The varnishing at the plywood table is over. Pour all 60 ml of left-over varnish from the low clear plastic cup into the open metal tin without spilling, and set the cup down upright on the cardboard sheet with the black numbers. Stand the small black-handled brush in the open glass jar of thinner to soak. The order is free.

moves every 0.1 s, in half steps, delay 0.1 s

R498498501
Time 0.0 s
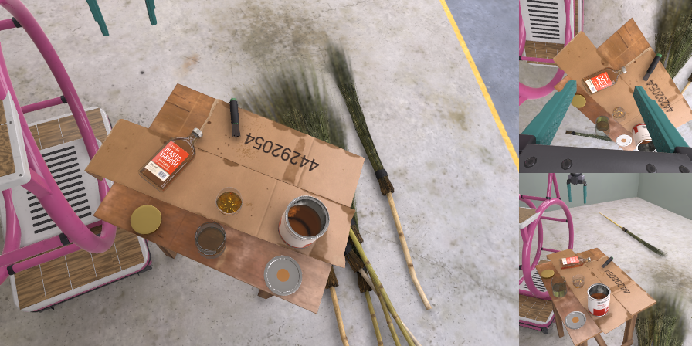C566 R451630379500600500593500538080e382514336

R499502498500496500500
R503506497499492503500
R508514490497484508500
R513524485496474511500
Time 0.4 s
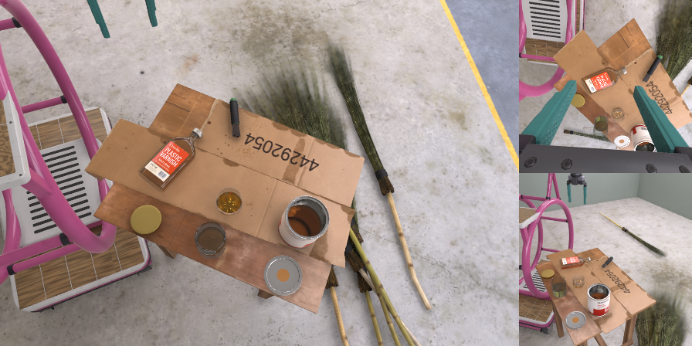C566 R452631378498600500591502542080e383514336

R513530481497468512500
R515532480495466513500
R517532479496464515500
R519534478496462515500
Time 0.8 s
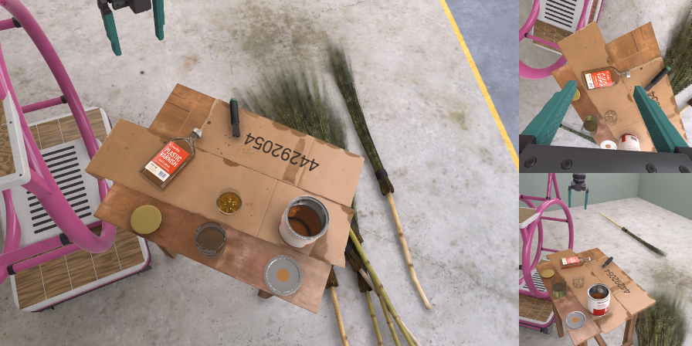C566 R455638374490599495578511561080e391520336

R518532476495464513500
R516532477495464513500
R517532479495464513500
R518534476496464515500
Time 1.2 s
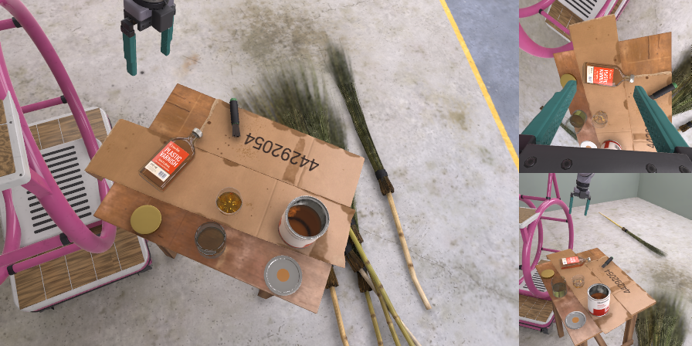C566 R459645369481597488557521579080e401527336

R518532476496464515500
R518532476495464513500
R519532478495464513500
R519532478495464513500
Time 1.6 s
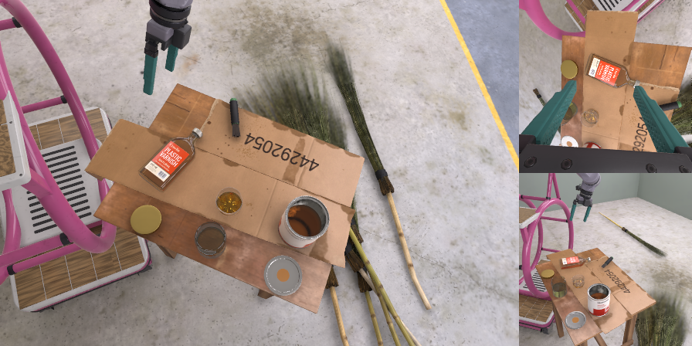C566 R463652364475595479532528590080e410536337

R520532476495464513500
R518532476495462513500
R520532476496462515500
R520530477496464515500
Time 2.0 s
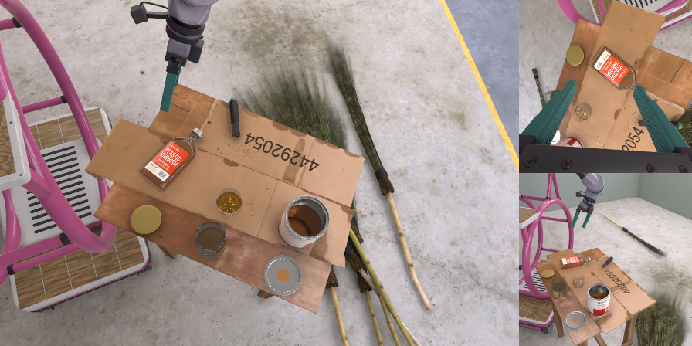C566 R468660359473591469503533594080e416544338

R520530476495464513500
R518532476495464513500
R520532477495464513500
R520532477495464513500
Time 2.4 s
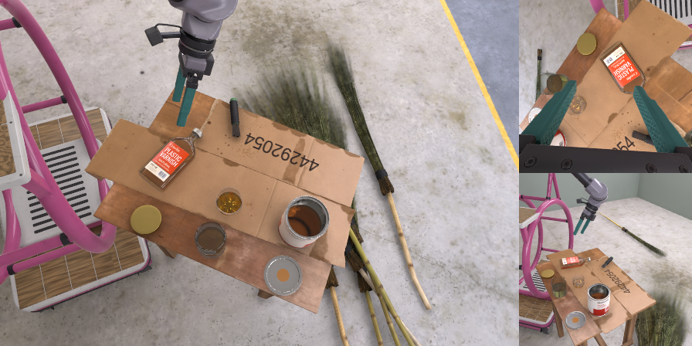C566 R472667354472587459475535590080e421553340

R520530477495464513500
R521530475495464513500
R522532476495462513500
R520532477495462513500
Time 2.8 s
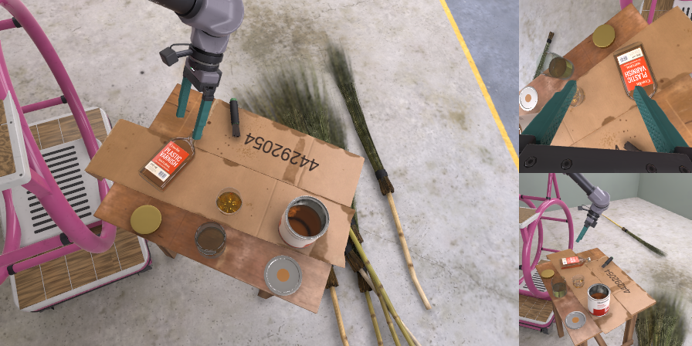C566 R478674349476583449448534579080e425562343

R520530477495464513500
R522530476495464513500
R523530478495464513500
R521532479495464513500
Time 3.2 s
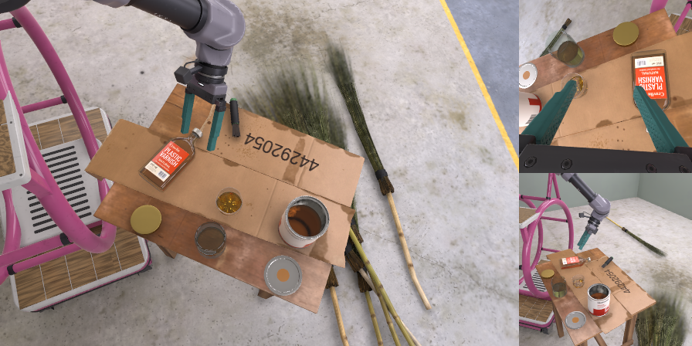C566 R483681344482578441426529560080e427569345

R523532478495464513500
R523532478495462513500
R522530476495462513500
R523530478496464515500
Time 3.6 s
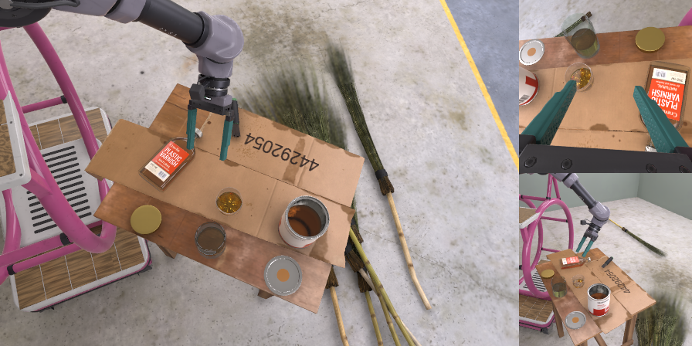C566 R488688339491575434410522537080e429575346

R525532477496464515500
R523532478497464512500
R523532478497464512500
R524532480495464513500
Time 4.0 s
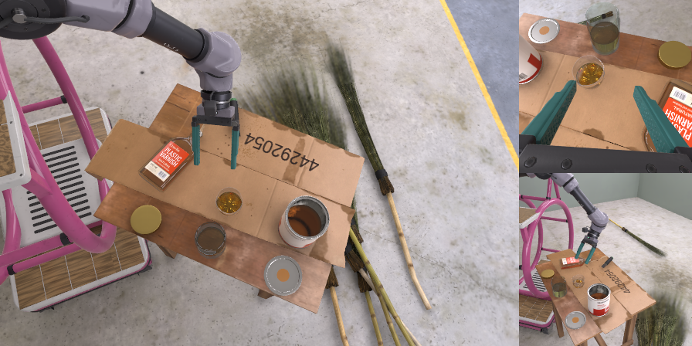C566 R493695335501573431401513512080e430580346

R524532480495464513500
R521528484497464512500
R517522485496472511500
R511516490497480508500
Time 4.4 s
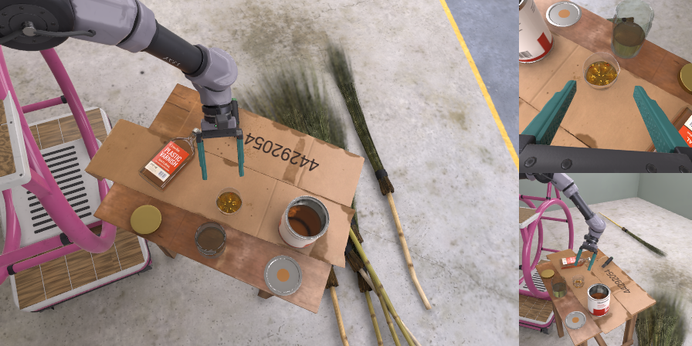C566 R498702331512571431401502486080e432585346

R506508495499488503500
hold
hold
hold
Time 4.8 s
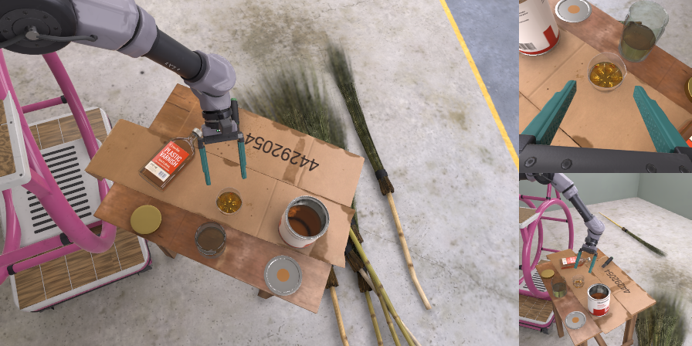C566 R500704329515571431402500479080e432586345

hold
hold
R496494500
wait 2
R498498501
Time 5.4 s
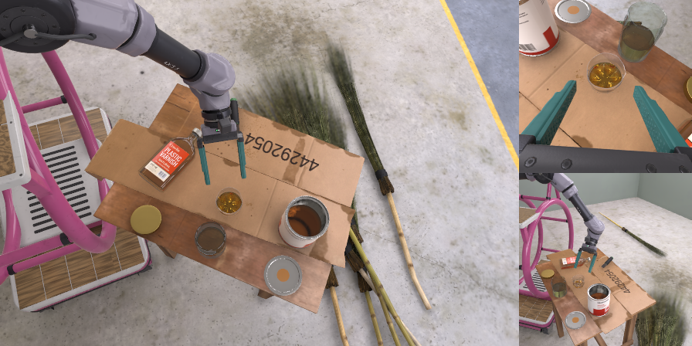C566 R500703329515571431402500479080e432585345

hold
R497498499
R499504494
R501512484
R503526472
R504536461
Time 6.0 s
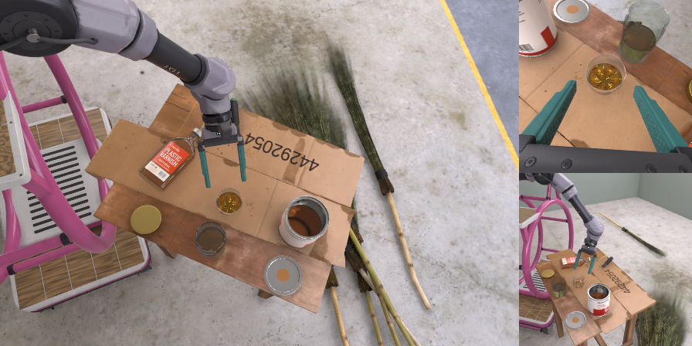C566 R500706327515571431402500479080e433586345

R506542455
R507540457
R506534464
R505524473500500500500
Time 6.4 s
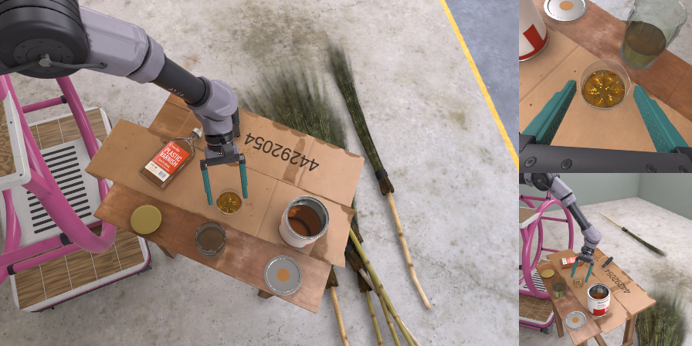C566 R501715318515571431402500479080e435593341

R501514484
R500506491
R500500496
hold
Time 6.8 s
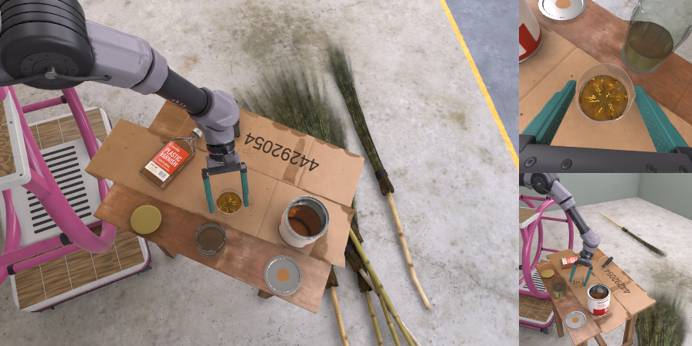C566 R502718315515571431402500479080e436597338

R498498501500500500497
hold
hold
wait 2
R497496499500500500497
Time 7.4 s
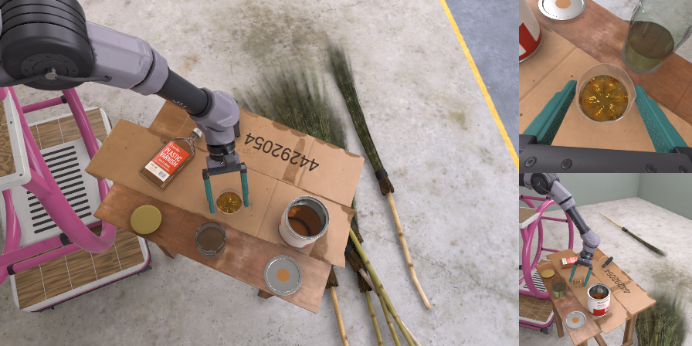C566 R502718315515571431402500479077e436597338

hold
R498496501500500500497
R498498501
R498498501500500500497
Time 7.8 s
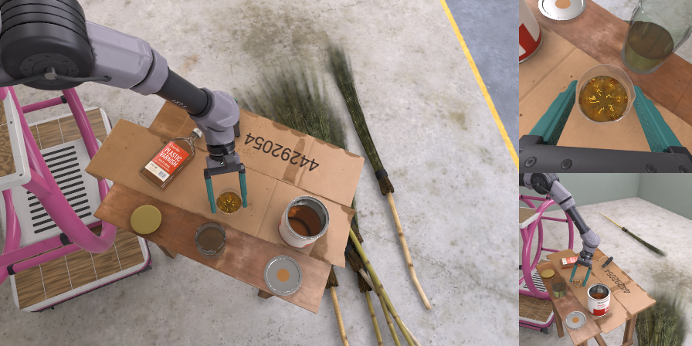C566 R502718315515571431402500479071e436597338

hold
R498498501499500498497
hold
hold
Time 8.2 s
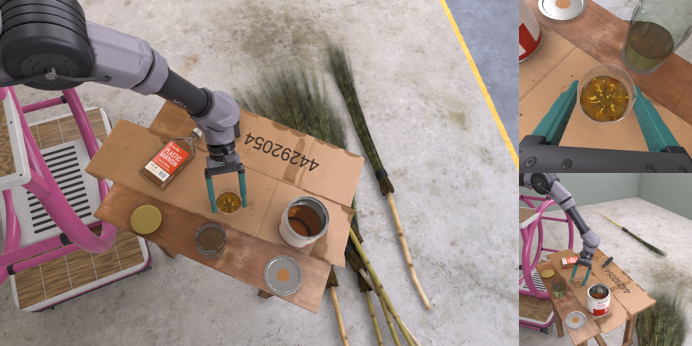C566 R502718315515571431402500479068e436597338

hold
R498498501500500500497
hold
hold
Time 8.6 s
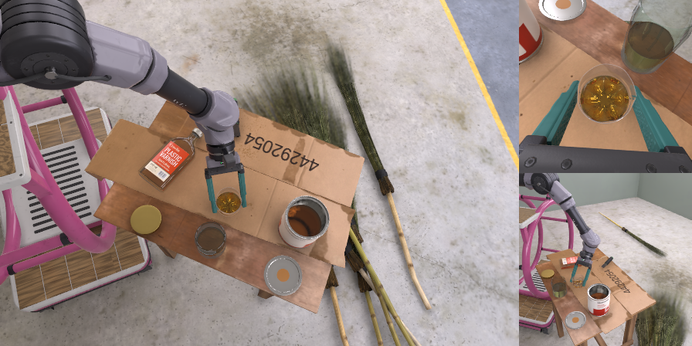C566 R502718315515571431402500479067e436597339

R498488501
R502476499
R513454499500498500500
R524436500500496500500
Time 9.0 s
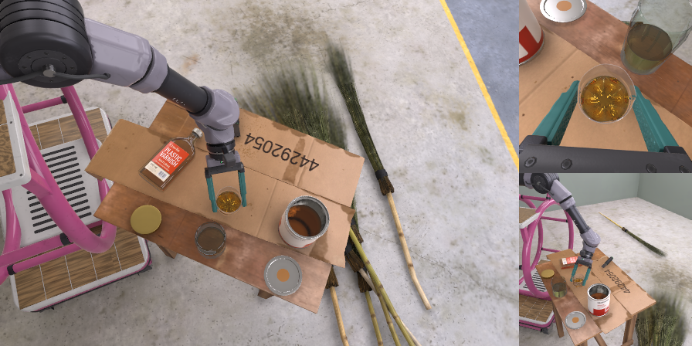C566 R503716315515571431402500479067e436595339

R539420499500492500500
R553414500500490500500e498456481
R564412499500490500500
R570418498500490500500
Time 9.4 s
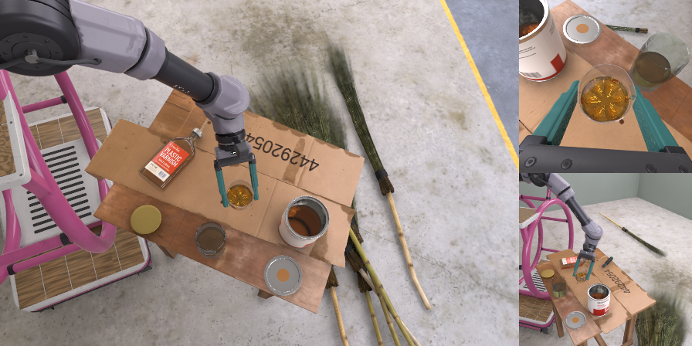C566 R511701315518571432403500474067e435586336

R575426500502488499500
R581440500504486500500
R582456502511484499500
R579474505518486501500
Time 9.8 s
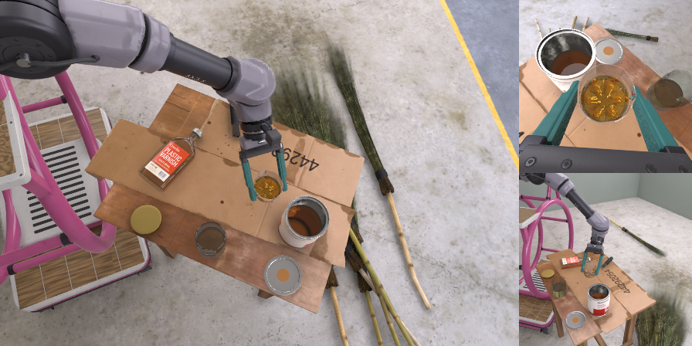C566 R527686315524572435406500466067e436585333

R573490506525488502500
R564504505529488502500
R547506502524490500500
R530506504517494499500
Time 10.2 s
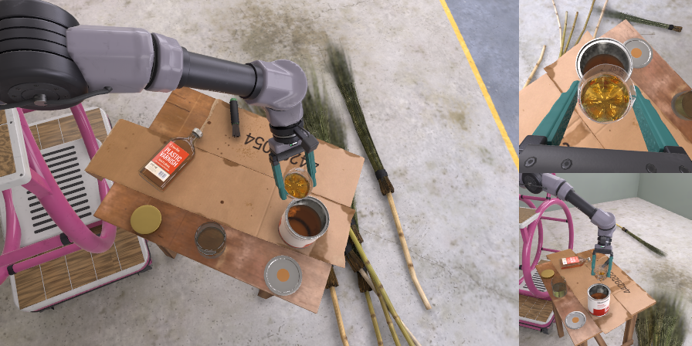C566 R543684316528582450410505458067e439593325

R513504505
R504498500504498498500
hold
hold
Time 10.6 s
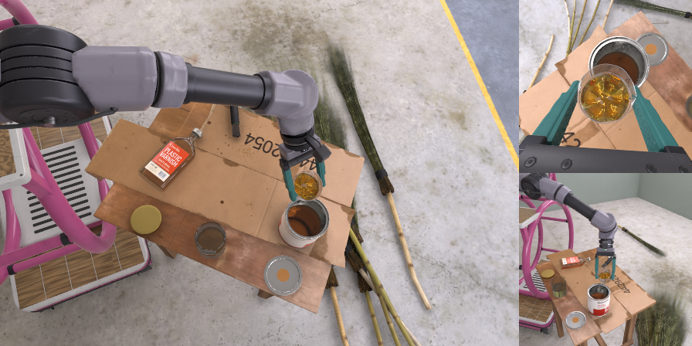C566 R547685316529586457411508455067e440597322

hold
hold
hold
hold
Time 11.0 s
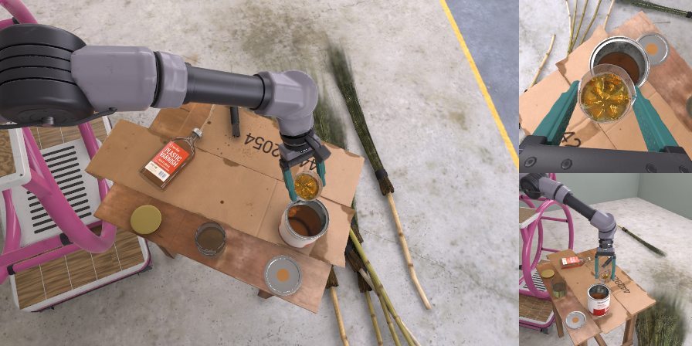C566 R547685316530586458411509455067e440597322

hold
hold
hold
hold
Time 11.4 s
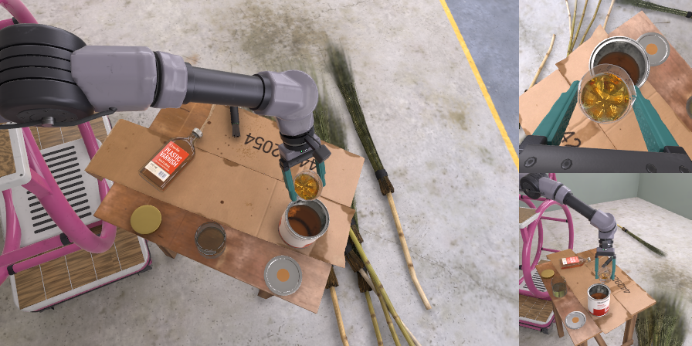C566 R547685316530586458411509455067e440597322

hold
hold
hold
R498498501504500500500
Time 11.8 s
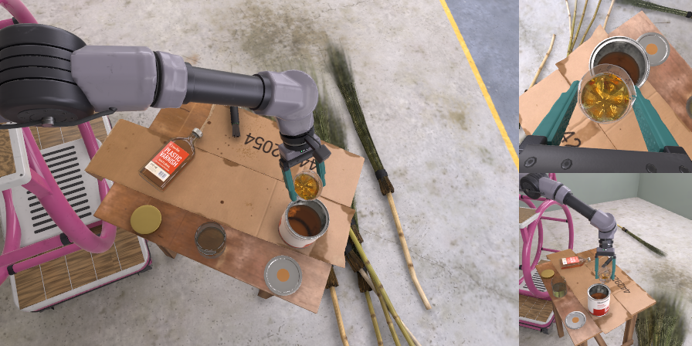C566 R547685316530586458411509455067e440597322

R497498499512500501500
R497496497523500502500
R498494496530500504500
R500494496535502504500
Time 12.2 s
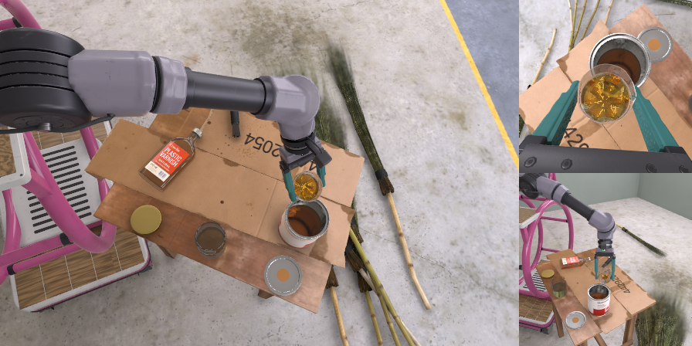C566 R547685316529589465411512456067e440595317

R501498497535504504500
R501496497534506502500
R500498500530508504500
R502496499528512503500
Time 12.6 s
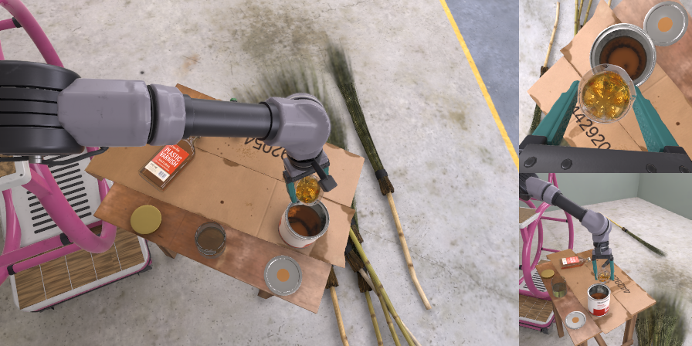C566 R548685316526596487409520462067e440595306

R503498501527512501500
R503498501527512501500
R502498499527512501500
R503496501526512499500
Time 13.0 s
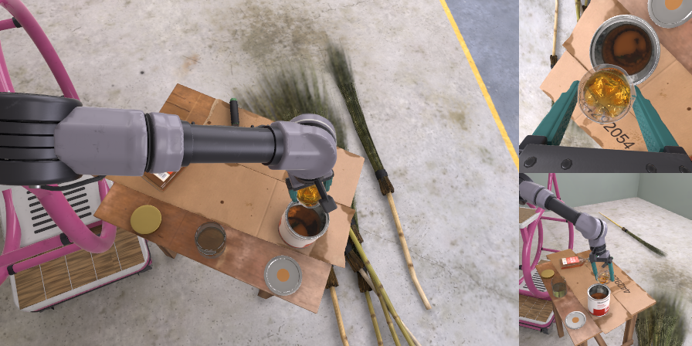C566 R549685315524597505406524475067e440598300

R503496497528512498500
R502498499528510498500
R503498497527512496500
R502496499525512497500
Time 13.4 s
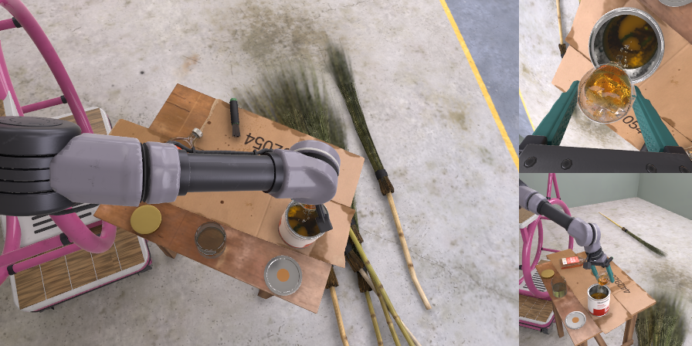C566 R550685315526594521405528488067e440601292

R501496497525512497500
R501498497526512495500
R500498496526512495500
R501496497526512495500
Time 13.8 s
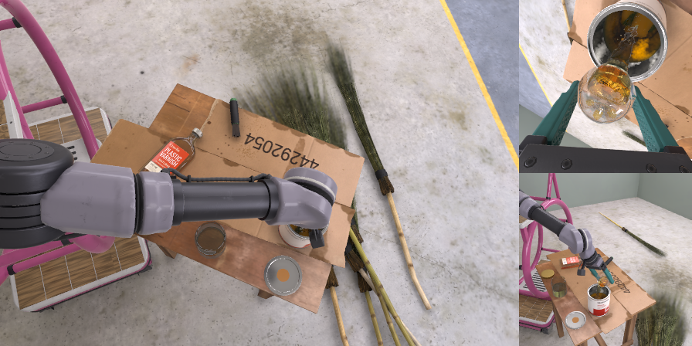C566 R551685314531588536405532502067e438602283

R501496497526512495500
R502496495526512495500
R502496495527510492500
R500494496527510492500
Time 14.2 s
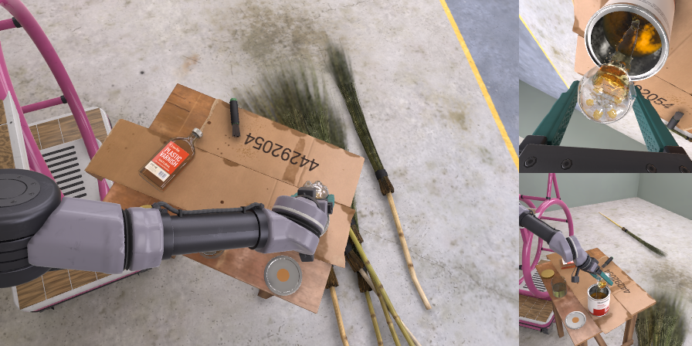C566 R551685313537579549407533517066e435605274

R499494494525512493500
R499494494524512491500e476534447
R499492494526512490500
R497490493530510488500
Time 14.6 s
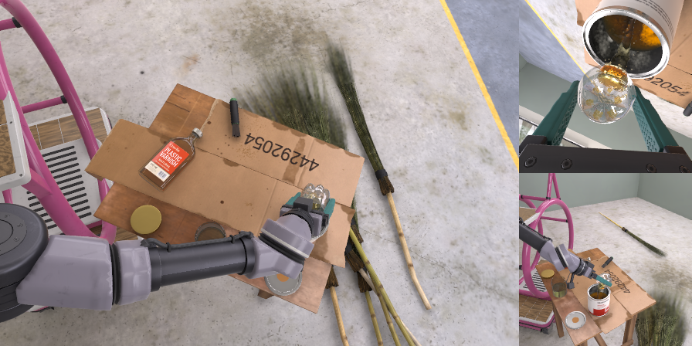C566 R552685312546566559411534531066e431611263

R497488495534506487500
R498490490535504486500
R495490494535502486500
R494490492534502484500
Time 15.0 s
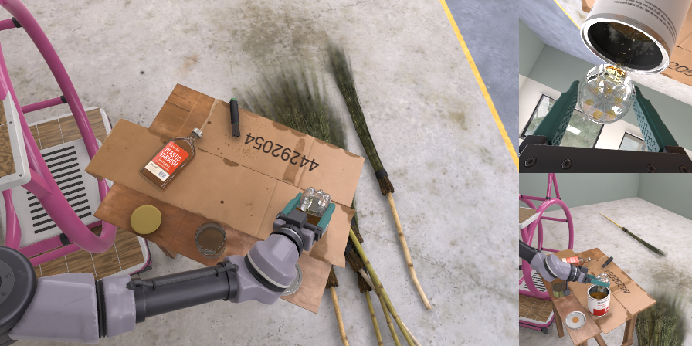C566 R552683310554547570416533543066e425623255

R494492492533502485500
R495494494524500489500
R497494497515500493500
R497494499507500497500
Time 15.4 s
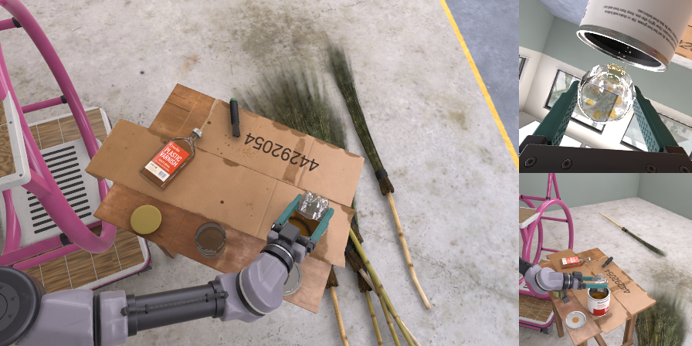C566 R551682308558526577420530551066e421637253

hold
hold
hold
hold
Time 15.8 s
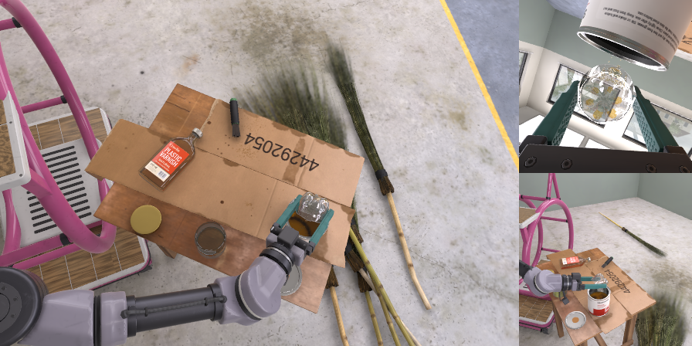C566 R551682308559522578420529552066e421639254

hold
hold
hold
hold
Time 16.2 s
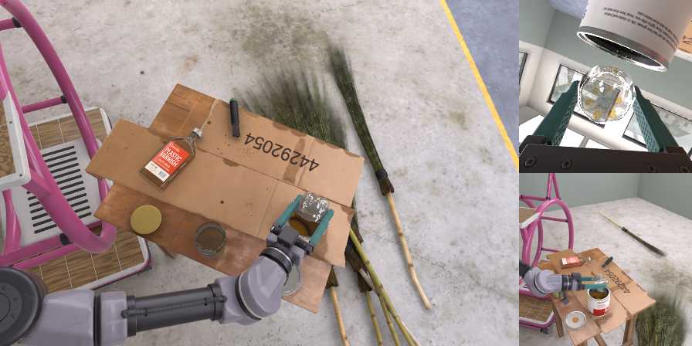C566 R551682308559522578420530552066e421639254

hold
hold
hold
hold
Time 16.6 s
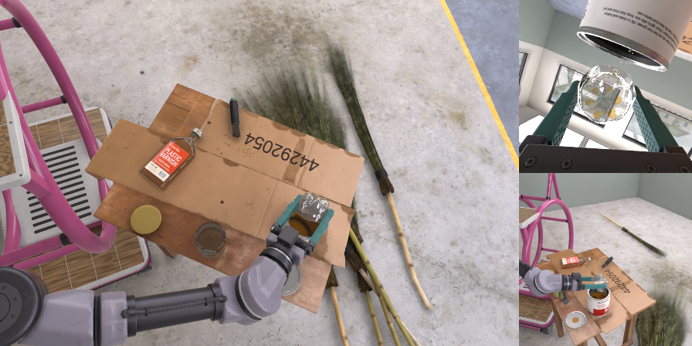C566 R551682308559522578420530552066e421639254

hold
hold
hold
hold
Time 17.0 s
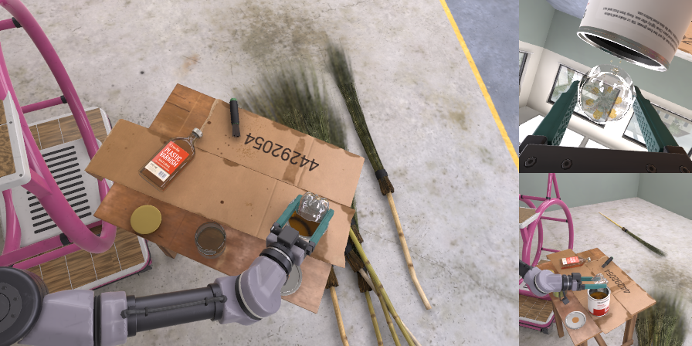C566 R551682308559522578420530552066e421639254

hold
hold
hold
hold
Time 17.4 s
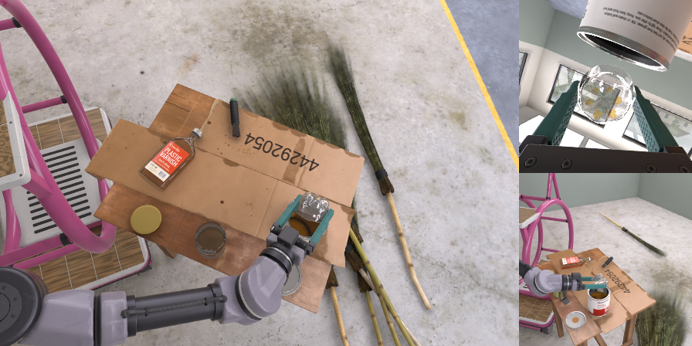C566 R551682308559522578420530552066e421639254

hold
hold
hold
hold
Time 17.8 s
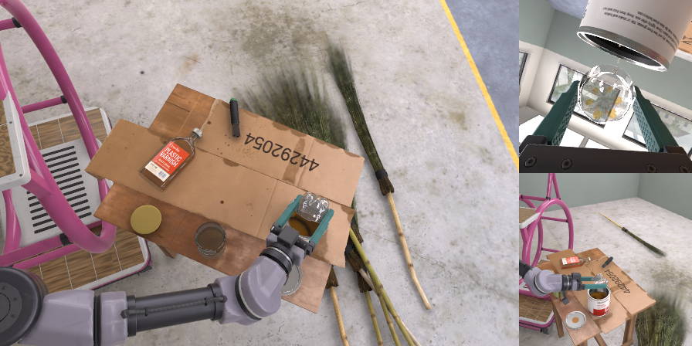C566 R551682308559522578420530552066e421639254

hold
hold
hold
hold
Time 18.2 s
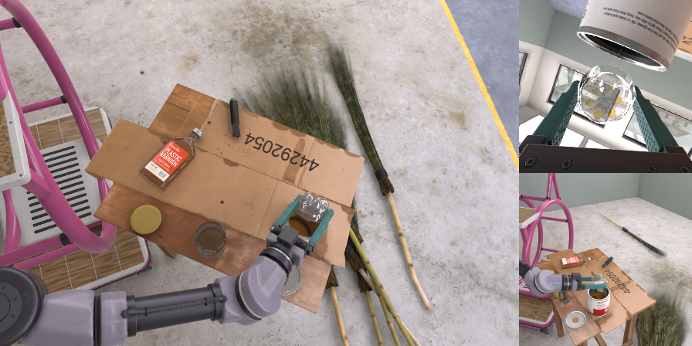C566 R551682308559522578420530552066e421639254

hold
hold
hold
hold
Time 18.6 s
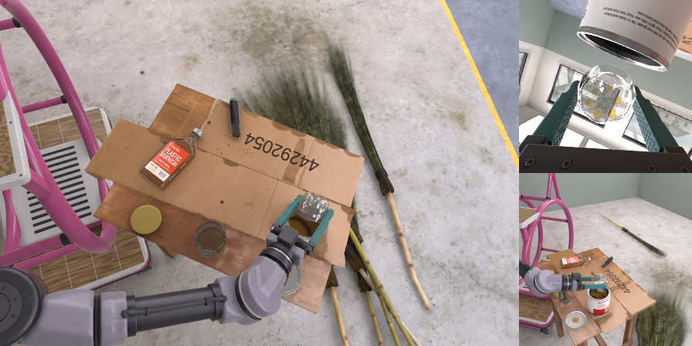C566 R551682308559522578420530552066e421639254

hold
R500498504496500502500
R501498506489500505500
R500498509479500507500
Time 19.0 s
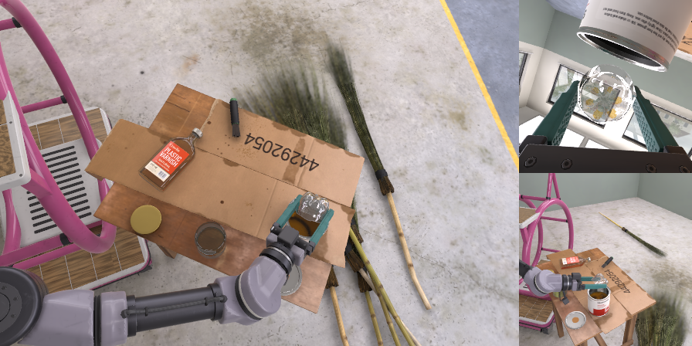C566 R551682308559523578420530552066e421638254

R500498509470500512500
R502500510466500513500
R503500512465500514500
R502502510464500517500
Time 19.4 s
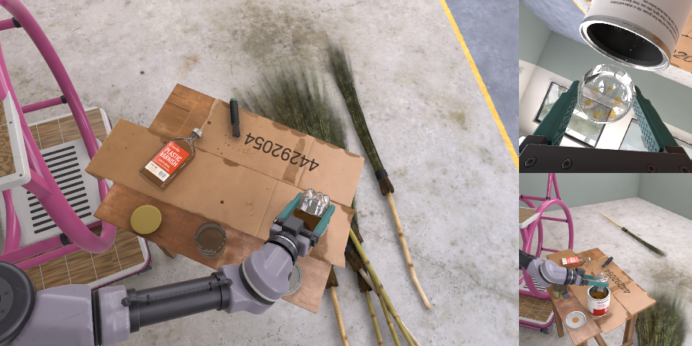C566 R552682310556541571417533546066e424626253

R501500511464500517500
R502498508463500515500
R500498509463500515500
R499498512463498515500
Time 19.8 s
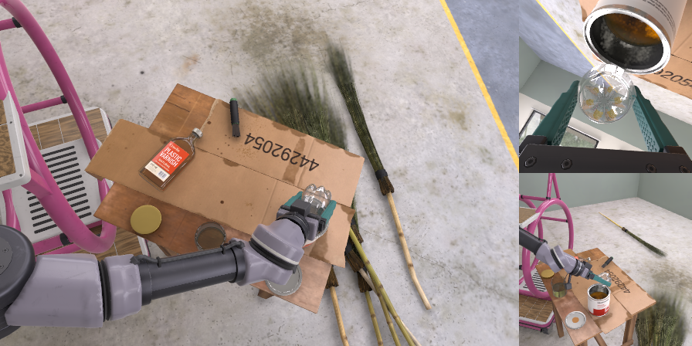C566 R552683312550564558414534537066e430609260

R494498516463494515500
R490498527464490512500
R484502536466486512500
R479506541466484512500
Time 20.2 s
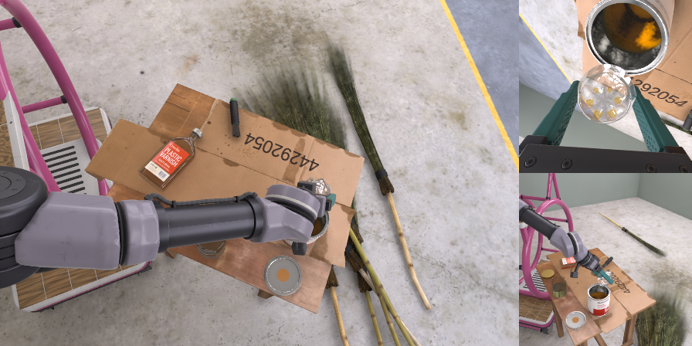C566 R552683315541582540409534525066e435597275

R477506541467482511500
R476510544467480509500
R478512543466480507500
R477514546466480507500
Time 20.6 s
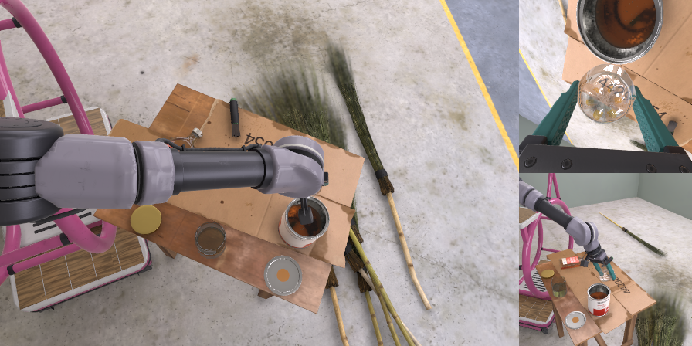C566 R548685323531592524405530505066e439593291

R477516541465482505500
R480516542466482503500
R480518542466480503500
R479522541466480503500
